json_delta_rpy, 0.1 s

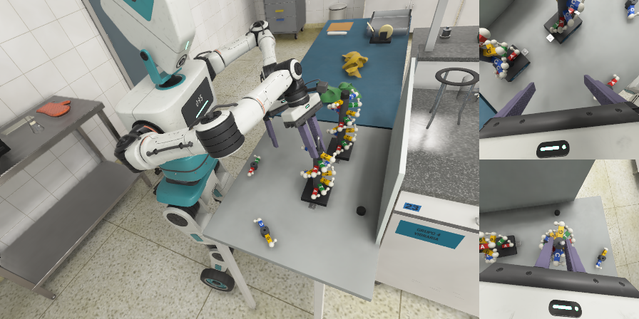R 526 -31 207, 33 -22 -92, -46 -88 4, 29. L 405 145 110, 23 -23 -95, -71 -71 0, 128. Base. Camera 575 -639 780, -34 65 -68, 94 29 -20

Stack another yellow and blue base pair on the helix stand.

{"right": {"grip": 0.36}}
